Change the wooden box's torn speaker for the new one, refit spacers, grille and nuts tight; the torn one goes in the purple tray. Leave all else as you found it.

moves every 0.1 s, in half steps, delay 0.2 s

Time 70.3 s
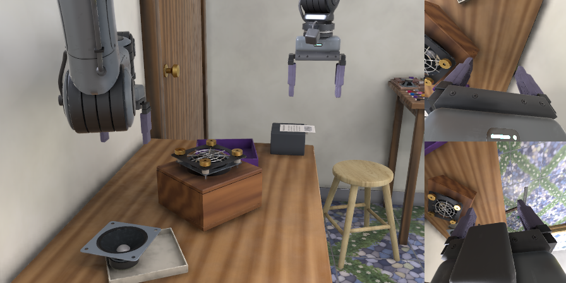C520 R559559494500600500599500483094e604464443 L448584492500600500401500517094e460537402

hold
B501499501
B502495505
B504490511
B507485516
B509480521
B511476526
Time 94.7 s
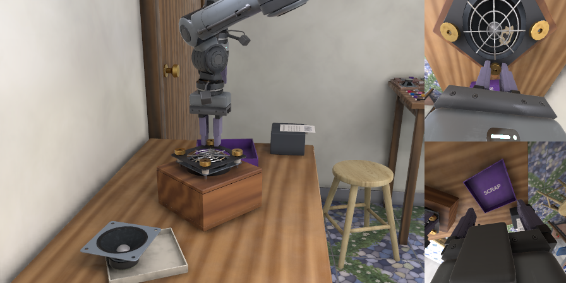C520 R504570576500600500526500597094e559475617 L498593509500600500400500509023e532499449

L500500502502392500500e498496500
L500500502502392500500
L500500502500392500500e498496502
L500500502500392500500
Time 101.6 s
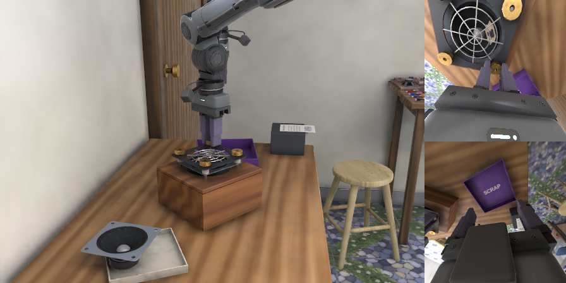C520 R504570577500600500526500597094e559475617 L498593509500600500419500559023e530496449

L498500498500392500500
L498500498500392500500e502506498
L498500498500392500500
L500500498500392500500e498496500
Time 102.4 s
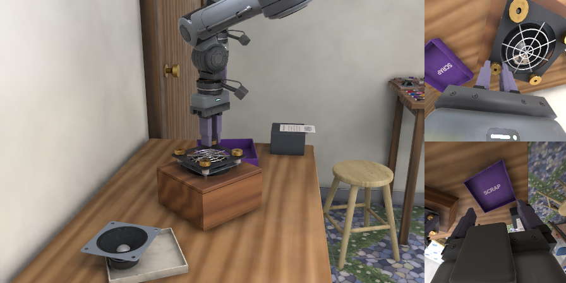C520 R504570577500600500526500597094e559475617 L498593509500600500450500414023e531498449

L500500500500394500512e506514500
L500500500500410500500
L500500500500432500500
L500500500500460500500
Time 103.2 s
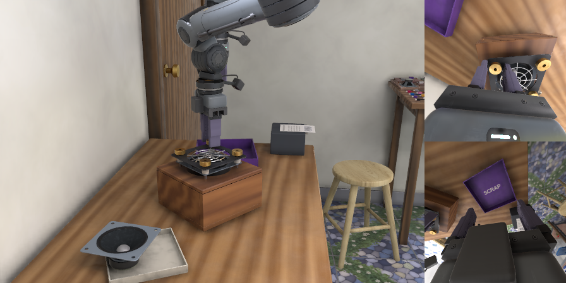C520 R504570576500600500526500597094e559475617 L498592509499600500541500409035e533502449

L500500500500528500500
L500500500500560500500
L500500500500584500500
L500500500500600500500
L500498500500608500500e488476501
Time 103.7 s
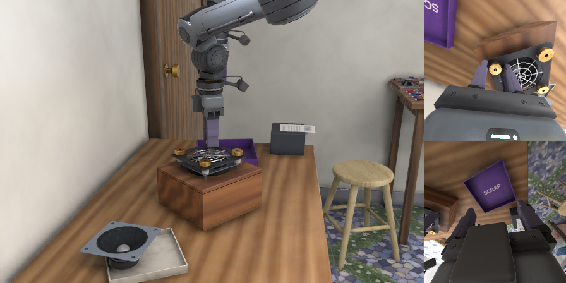C520 R504570576500600500526500597094e559475617 L498593509500600500502500400035e532501449

L500498500500608500500
L500500500500608500500
L502500500500608500500
L500500500500608500500e490474505
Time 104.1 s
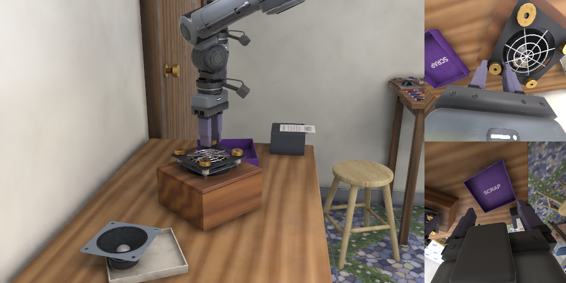C520 R504570576500600500526500597094e559475617 L498592509500600500427500431035e530496449

L500500500500608500500
L500500500500608500500
L502500500500608500500
L500498502500608500500
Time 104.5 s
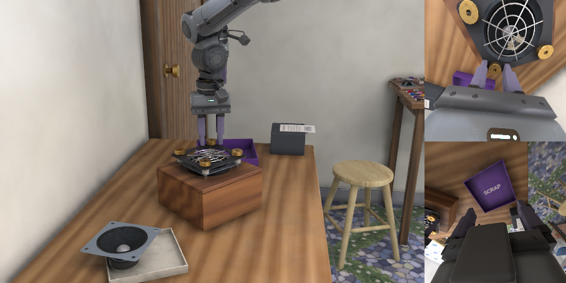C520 R504570577500600500526500597094e559475617 L498593509500600500400500507035e528491450

L498498500500608500500e489472511
L500500500500608500500
L500500500500608500500
L502500500500608500500
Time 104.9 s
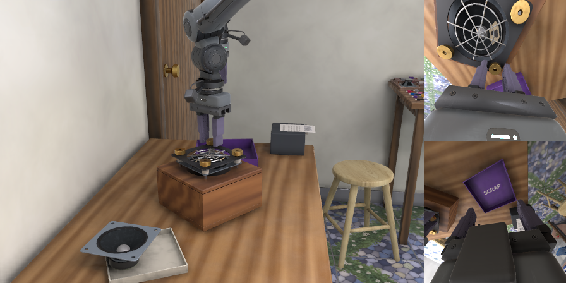C520 R504570576500600500526500597094e559475617 L498592509500600500439500579035e526486452

L500500500500608500500e491470513
L500500500500608500500
L500500500500608500500
L500500500500606500500
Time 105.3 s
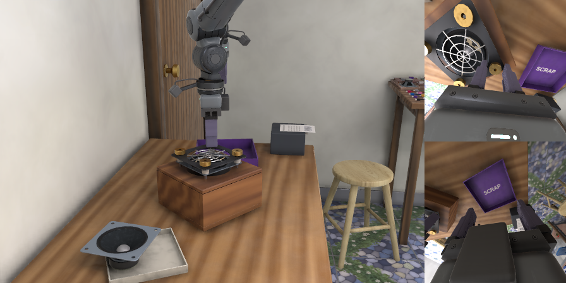C520 R504570576500600500526500597094e559475617 L498592509500600500518500598035e524480455

L500500500502608500500
L500498500502608500500
L500500500500608500500e497488510
L500500500500608500500e500498502
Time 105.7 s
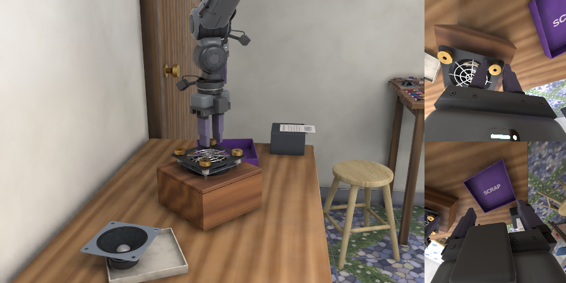C520 R504570576500600500526500597094e559475617 L498592509500600500584500554035e523474458

L500500500500608500500e500502500
L500500500500608500500e500500500
L500500500500608500500e500500500
L500500500500608500500
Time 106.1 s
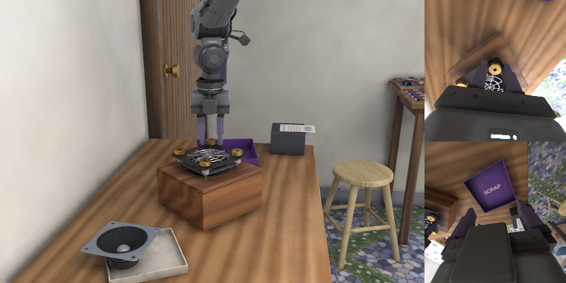C520 R504570576500600500526500597094e559475617 L498592509500600500596500473035e523474459

L500500500500606500465
L500500500500590500500
L500500500500570500500
L500500500500538500500
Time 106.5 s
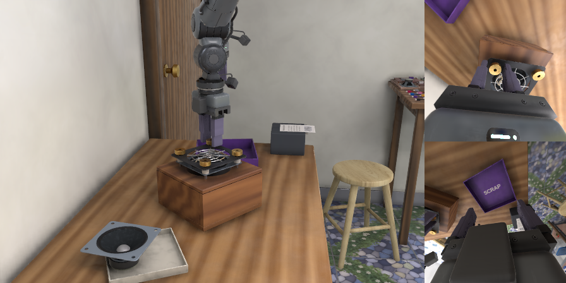C520 R504570577500600500526500597094e559475617 L498592509500600500550500413028e522470461

L500500500500508500500
L500500500500474500500
L500500500500442500500
L500500500500416500500
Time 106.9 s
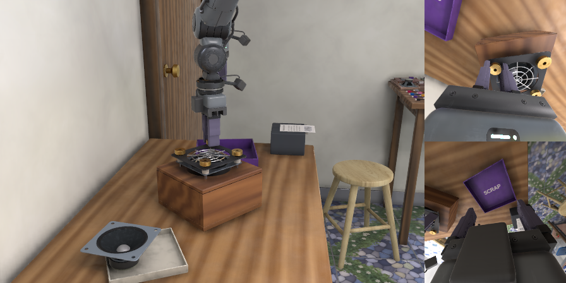C520 R504570576500600500526500597094e559475617 L498592509500600500543500410025e522470462

L500500500500400500500
L500500500500394500500
L500500500500392500500
L500500500500392500500
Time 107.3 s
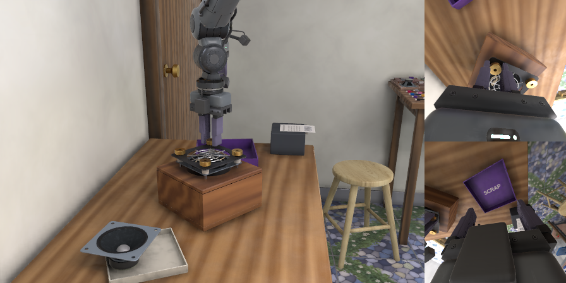C520 R504570576500600500526500597094e559475617 L498592509500600500592500460025e523476458

L500500500500392500500
L500500500500392500500
L500500500500392500500
L500500500500392500500
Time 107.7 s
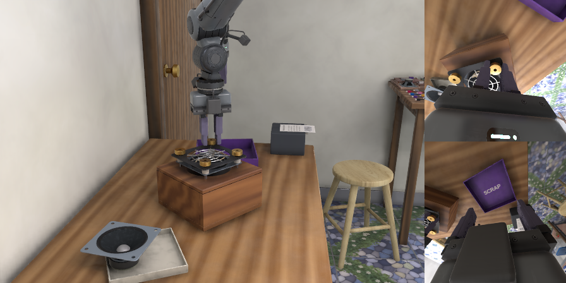C520 R504570576500600500526500597094e559475617 L498592509500600500591500541025e525482454

L502500500500392500500e507520490
L502500500500392500500
L502500500500392500500
L502500500500390500500
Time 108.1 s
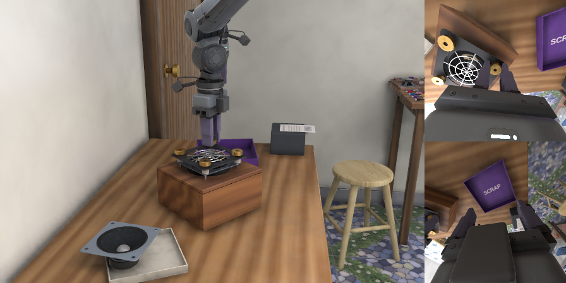C520 R504570576500600500526500597094e559475617 L498592509500600500531500595025e527487452

L502500502500390500500
L502500502500392500500
L502500502500394500500e506516496
L502500502500394500500
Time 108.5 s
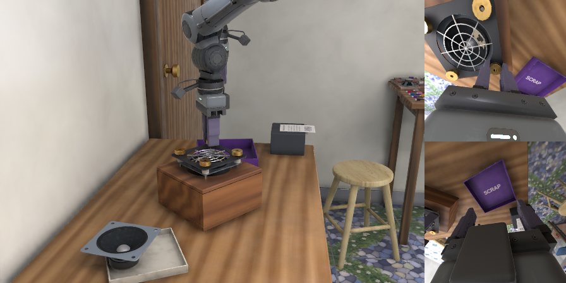C520 R504570576500600500526500597094e559475617 L498592509500600500449500586025e529493450

L502500502500392500500
L500500502500390500500
L500500502502392500500e508514495
L500500502502392500500e502502498
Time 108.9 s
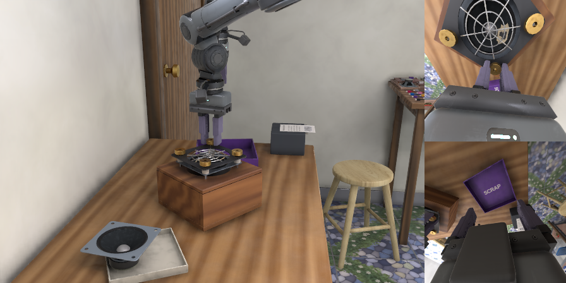C520 R504570576500600500526500597094e559475617 L498592509500600500402500521025e531497449

L500500502500392500500
L500500502500392500500e500500500
L500500502500392500500
L500500502500392500500e498496500
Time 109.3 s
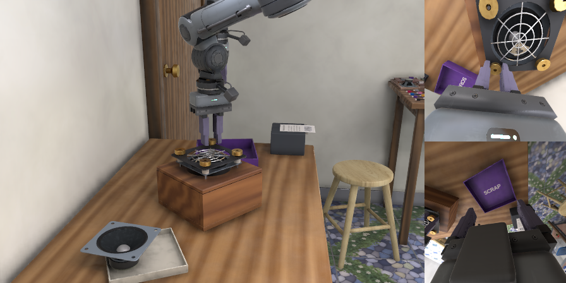C520 R504570576500600500526500597094e559475617 L498592509500600500419500442025e531498449

L500500502500392500500
L500500502500392500500
L500500502500394500510e508514499
L500500502500410500500
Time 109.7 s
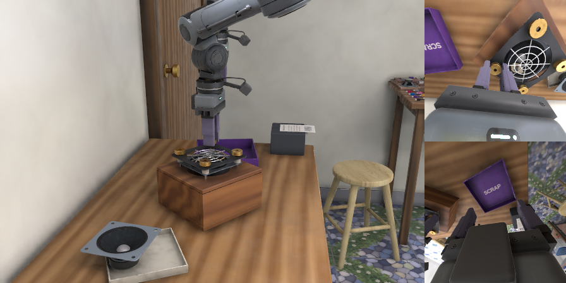C520 R504570576500600500526500597094e559475617 L498592509500600500489500401025e532500449

L500500502500430500500
L500500502500462500500
L500500502500488500500
hold
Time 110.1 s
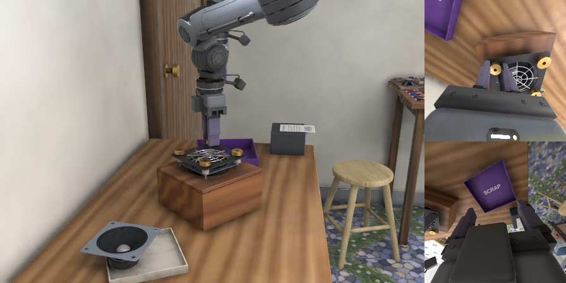C520 R504570576500600500526500597094e559475617 L498592509500600500540500408034e533502449

L500500498
hold
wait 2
L500500500500528500500
L500500500500560500500
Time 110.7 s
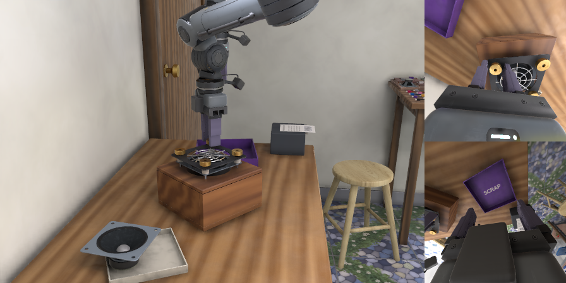C520 R504570576500600500526500597094e559475617 L498592509500600500541500409035e533502449

L500500500500584500500
L500500500500600500500e490478499
L500498500500606500500
L500498500500608500500
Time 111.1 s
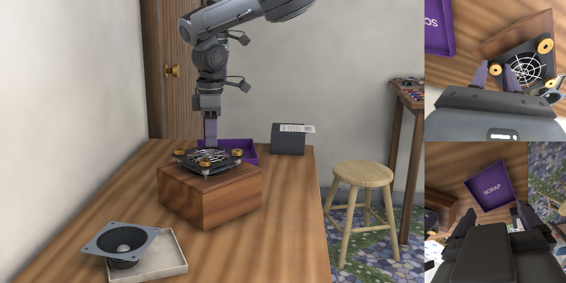C520 R504570576500600500526500597094e559475617 L498592509500600500481500402035e532499449

L500500498500608500500
L500500498500608500500e490476501
L500500500500608500500
L500500502500608500500
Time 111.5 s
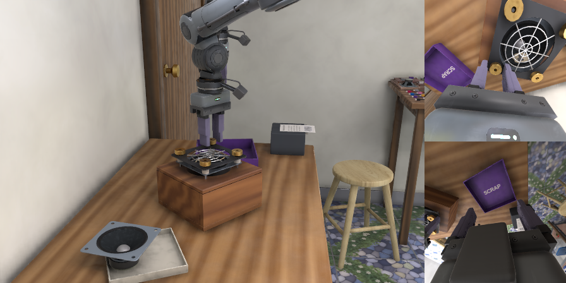C520 R504570576500600500526500597094e559475617 L498592509500600500415500448035e530494449

L500500500500608500500
L500500500500608500500e489472509
L500500500500608500500
L500498500500608500500
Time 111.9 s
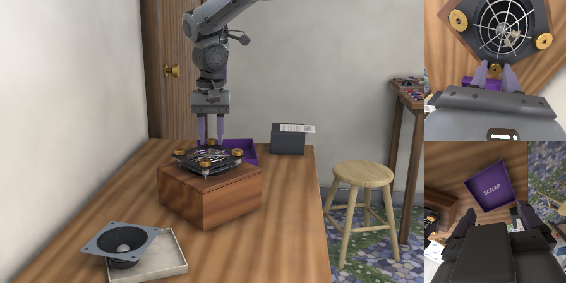C520 R504570576500600500526500597094e559475617 L498592509500600500404500528035e527489451

L500500500500608500500
L500500500500608500500
L500500498500608500500e491472511
L500500500500608500500
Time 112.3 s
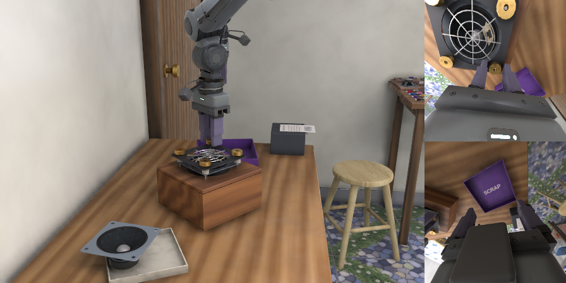C520 R504570576500600500526500597094e559475617 L498592509500600500456500590035e526484453

L500500500500608500500
L500500500500608500500
L500500500500608500500
L500498500500608500500e492468519
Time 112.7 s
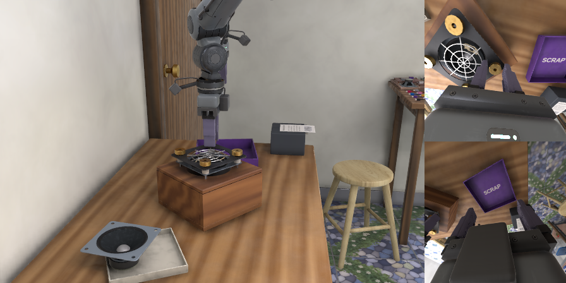C520 R504570576500600500526500597094e559475617 L498592509500600500537500593035e524478456

L500498500500608500500e495478514
L500500500500608500500e500492502
L500502500500608498500e502500498
L500500500500608500500e500504498
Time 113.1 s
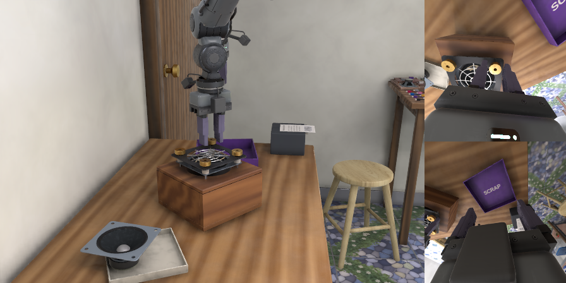C520 R504570576500600500526500597094e559475617 L498592509500600500594500535035e523474458

L500500500500608500500e500498500
L500500500500608500500e500498500
L498500502500608500500
L500500500500604500465
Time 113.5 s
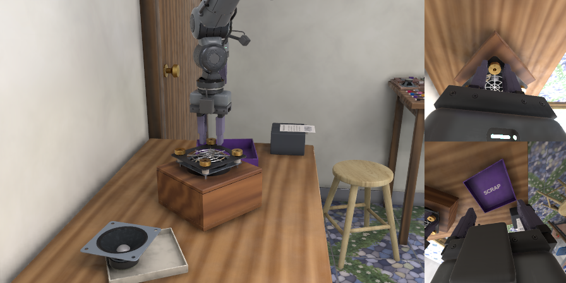C520 R504570576500600500526500597094e559475617 L498592509500600500589500454035e523474458

L500498500500590500500
L500500498500570500500
L500500500500540500500
L500500500500508498500
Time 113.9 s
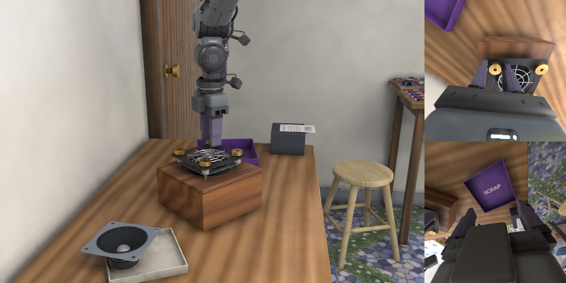C520 R504570576500600500526500597094e559475617 L498592509499600500539500408035e522470462

L500500500500472500500
L500500498500442500500
L500500498500416500500
L500500498500400500500
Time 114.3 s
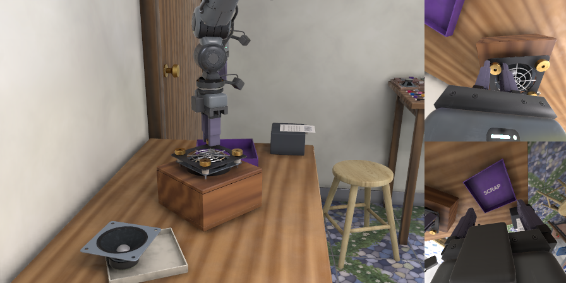C520 R504570577500600500526500597094e559475617 L498592509500600500554500416024e522471461

L500500500500394500500
L500500500500392500500
L500500500500392500500
L500500500500392500500
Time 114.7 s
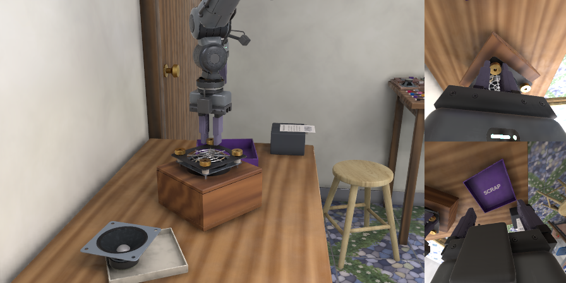C520 R504570576500600500526500597094e559475617 L498592509500600500598500480024e524477456

L500500500500392500500e507522487
L500500500500392500500
L500500500500392500500
L500500500500392500500
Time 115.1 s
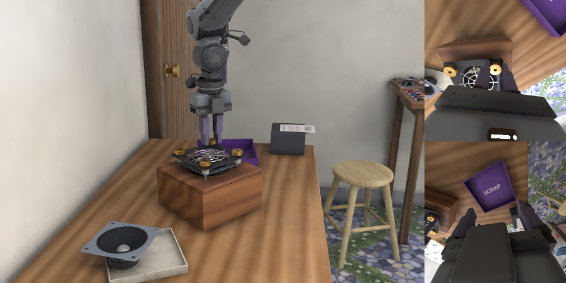C520 R504570577500600500526500597094e559475617 L498592509500600500581500559024e525483453

L500500500500392500500
L500500500500392500500
L500500500500392500500e506518494
L500500500500392500500
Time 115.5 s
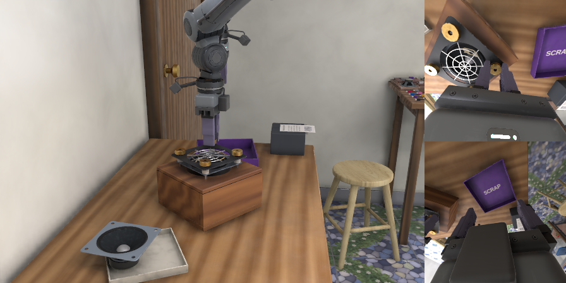C520 R504570576500600500526500597094e559475617 L498592509500600500510500599024e527489451

L500500500500392500500
L500500500500392500500
L500500500500392500500
L500500500500392500500
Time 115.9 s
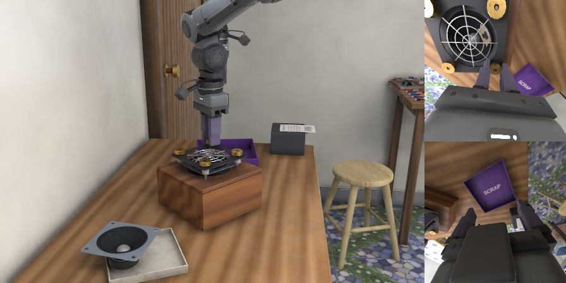C520 R504570576500600500526500597094e559475617 L498592509500600500433500574024e529494450

L500500500500392500500e506516498
L500500500500392500500
L500500500500392500500e502504500
L500500500500392500500
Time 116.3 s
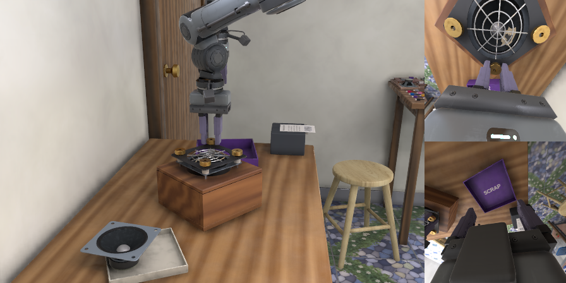C520 R504570576500600500526500597094e559475617 L498592509500600500400500500024e531498449

L500498500500392500500e500498498
L500500500500392500500e498496500
L500500500500392500500e496494504
L500500500500392498500
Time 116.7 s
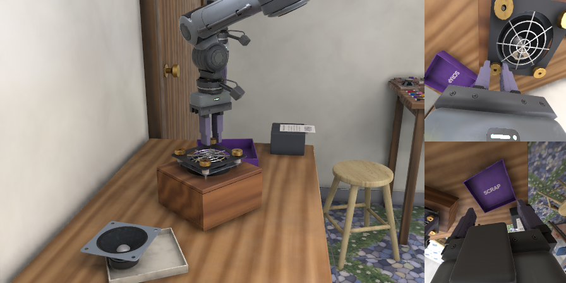C520 R504570576500600500526500597094e559475617 L498592509499600500433500426024e531498449

L500498500500392500500
L500500500500394500510e508516499
L500500500500410500500
L500500500500432500500
